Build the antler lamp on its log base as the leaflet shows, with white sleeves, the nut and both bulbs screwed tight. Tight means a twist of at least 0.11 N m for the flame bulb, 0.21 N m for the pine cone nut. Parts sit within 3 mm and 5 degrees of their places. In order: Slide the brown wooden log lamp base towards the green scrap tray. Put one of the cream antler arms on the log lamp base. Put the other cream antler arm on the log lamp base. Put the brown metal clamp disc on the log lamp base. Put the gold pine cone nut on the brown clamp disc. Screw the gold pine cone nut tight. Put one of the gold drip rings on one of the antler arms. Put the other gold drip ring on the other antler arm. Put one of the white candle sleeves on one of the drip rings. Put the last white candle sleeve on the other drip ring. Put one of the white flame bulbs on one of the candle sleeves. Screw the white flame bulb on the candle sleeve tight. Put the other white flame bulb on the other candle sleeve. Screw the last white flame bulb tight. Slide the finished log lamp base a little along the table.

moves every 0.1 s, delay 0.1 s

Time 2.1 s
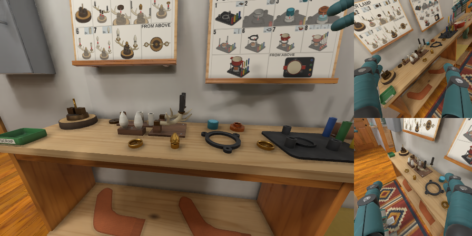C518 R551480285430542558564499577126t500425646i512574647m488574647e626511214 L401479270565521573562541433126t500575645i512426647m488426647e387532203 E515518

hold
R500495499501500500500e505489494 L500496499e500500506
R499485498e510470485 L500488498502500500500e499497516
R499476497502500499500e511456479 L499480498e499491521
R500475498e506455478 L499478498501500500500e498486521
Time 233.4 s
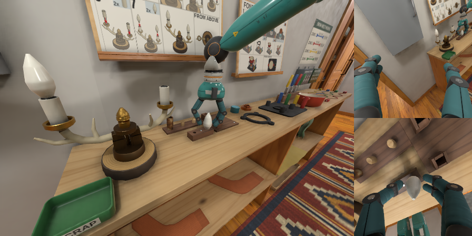C525 R532552348500600499600500498039t500471645i512527647m488527647e585454312 L399480184495520598591541497126t500575645i512426647m488426647e427538136 E471525

Rt500505500i500494500m500494500
Rt500505500i500494500m500494500
Rt500505500i500494500m500494500
Rt500502500i500494500m500499500
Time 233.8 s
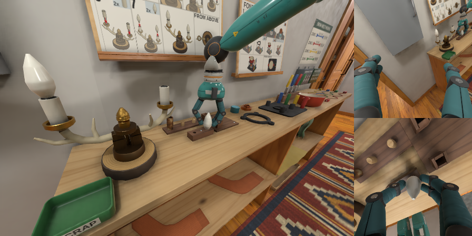C525 R532552348500600499600500498027t500477646i512521647m488522647e585454312 L399480184495520598591541497126t500575645i512426647m488426647e427538136 E471525

Ri500498499m500498499
Rt500507498i500495498m500494498
Rt500513496i500492497m500489497
Rm500490497
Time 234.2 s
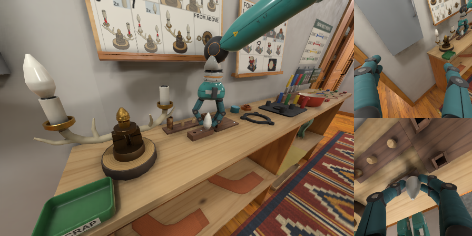C525 R532552348500600499600500498025t500477646i512518647m488521647e585454312 L399480184495520598591541497126t500575645i512426647m488426647e427538136 E471525

Rm500490497
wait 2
R500497500e498495500
R500494500
R499488500
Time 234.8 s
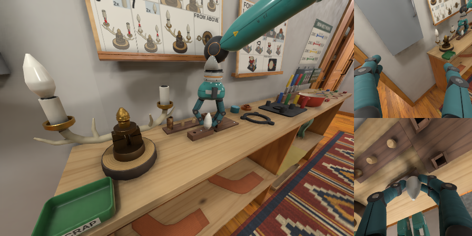C525 R532551348500600499600500498024t500479646i512518647m488521647e585453312 L399480184495520598591541497126t500575645i512426647m488426647e427538136 E471525

R499481498500499500500
R497472491500492500500
R493466482500483499500
R487464475500478499500
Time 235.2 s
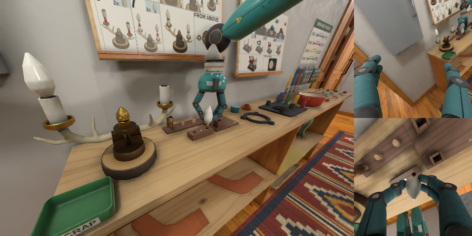C525 R531541345500600500600500507024t500479646i512518647m488521647e588446309 L399480184495520598591541497126t500575645i512426647m488426647e427537136 E471525

R481465473500476500500
R477465476500476500500t500513495i500491497m500488496
R475463480500476500500e489483497
R472463484500476500500e484483498
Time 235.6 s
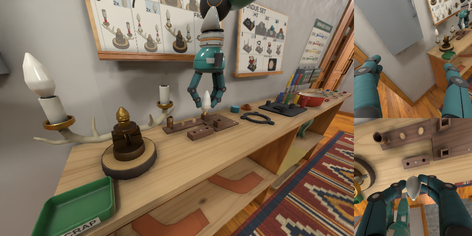C525 R524527335500600500593500537023t500479646i512518647m488520647e588441308 L399480184495520598591541497126t500575645i512426647m488426647e427537136 E471525

R470463486499476500500e481486499
R468464487499476500500e478488500
R468467488500477500500e476488500
R470474489500480500500
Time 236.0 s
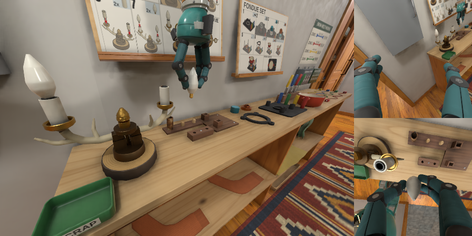C525 R511511329500600500574500568023t500479645i512518647m488521647e580435307 L399481184495520598591541497126t500575645i512426647m488426647e427538136 E471525

R473479491500484500500
R480486494500488500500
R487493497500493500500
R494497499
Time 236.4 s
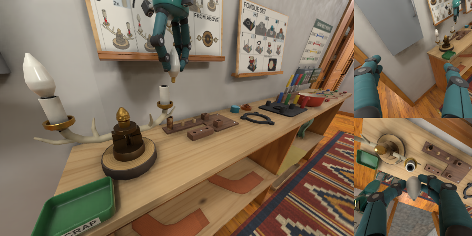C525 R500502325500600500554499584023t500479645i512518647m488521647e571432307 L399480184495520598591541497126t500575645i512426647m488426647e427538136 E471525

hold
hold
R498501501
R495501503
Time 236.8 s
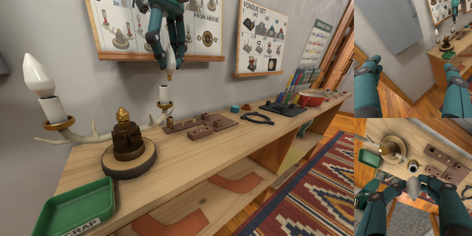C525 R498501325500600500552499585023t500479645i512518647m488521647e570432307 L399480184495520598591541497126t500575645i512426647m488426647e427538136 E471525

R491501505
R490501505
R493502503
R496502502
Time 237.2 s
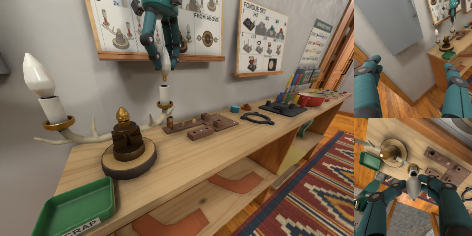C525 R494502327501600500552499585023t500479645i512518647m488521647e566432308 L399480184495520598591541497126t500575645i512426647m488426647e427538136 E471525

hold
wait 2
R500501500
R500502500
R500504500
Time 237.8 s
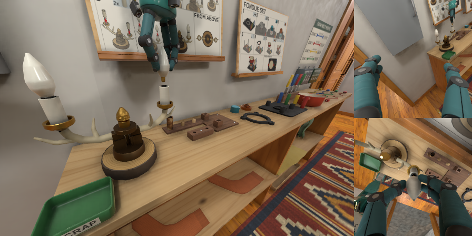C525 R494502327500600500552499585023t500479645i512518647m488521647e565433308 L399480184495520598591541497126t500575645i512426647m488426647e427538136 E471525

R500505500
R500505500
R501505500
R501505500
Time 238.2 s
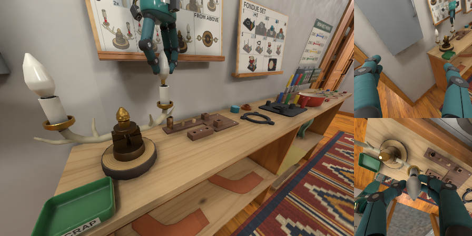C525 R494504327500600500552499585023t500479645i512518647m488521647e565434309 L399480184495520598591541497126t500575645i512426647m488426647e427538136 E471525

R500505500
R500504500
R500504500
Rt500514495i500490497m500486496
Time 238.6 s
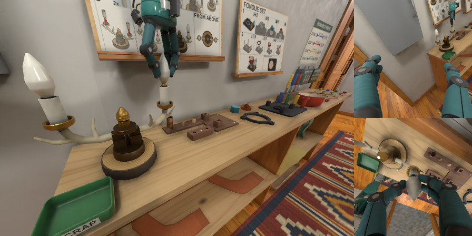C525 R494506327500600501552499585023t500479645i512518647m488521647e565434309 L399480184495520598591541497126t500575645i512426647m488426647e427538136 E471525

R500500500t500515494i500489496m500486495
hold
hold
hold
hold
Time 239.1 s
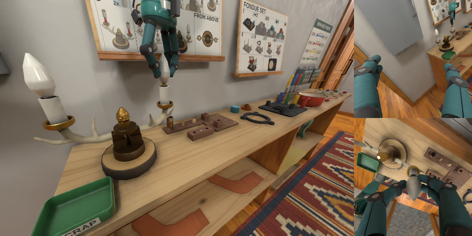C525 R494506327500600500552499585023t500479645i512518646m488520647e565435309 L399480184495520598591541497126t500575645i512426647m488426647e427538136 E471525

hold
R499500500500506500500
R499500500500515500500t500514495i500490497m500487496
R499500500500531500500
R499500500500544500500t500512495i500491497
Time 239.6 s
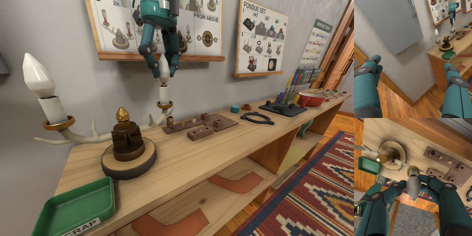C525 R494506327501600500565499576023t500479645i512518646m488521647e565434309 L399480184495520598591541497126t500575645i512426647m488426647e427538136 E471525

R499500500500550501500t500512496m500487496e497491496
R499501500500552501500
R499501499500552500500
R498500499500552500500e495491495
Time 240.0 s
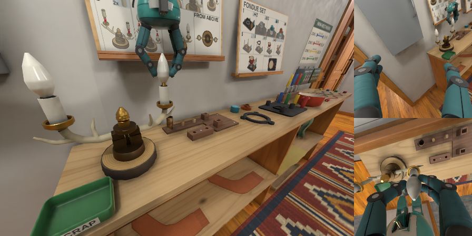C525 R494506328500600500598500521023t500479645i512518646m488521647e564431308 L399480184495520598591541497126t500575645i512426647m488426647e426537136 E471525

R498501499500552500500
R498501499500552501500
R498501499500552501500e495490494
R498501499500552500500
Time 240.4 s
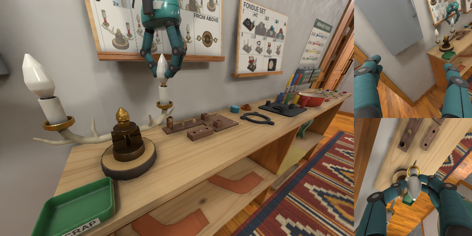C525 R494506328501600501584500446023t500479645i512518646m488521647e563428306 L399480184495520598591541497126t500575645i512426647m488426647e426538136 E471525

R497501499500552500500
R497501500500552501500
R497501500500552501500e492488492
R497501499500552500500
